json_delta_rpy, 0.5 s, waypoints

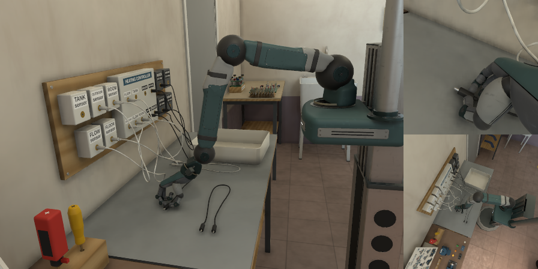R 604 195 -1, 6 35 -93, 99 -15 1, 2, tips 18 34 106, 18 57 108, 7 44 70. Base. Camera 173 1135 566, 28 -92 -28, -96 -28 -5

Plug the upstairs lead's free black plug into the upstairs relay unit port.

{"arm": {"position": {"x": -2.7, "y": -0.8, "z": 10.4}, "rotation": {"roll": 0.1, "pitch": 0.0, "yaw": 0.1}, "grip": 0.00, "thumb": {"thumb_x": 0.2, "thumb_y": 5.7, "thumb_z": -2.4}, "index": {"index_x": 1.3, "index_y": -6.8, "index_z": -3.5}, "middle": {"middle_x": 0.0, "middle_y": 0.0, "middle_z": -4.4}}}
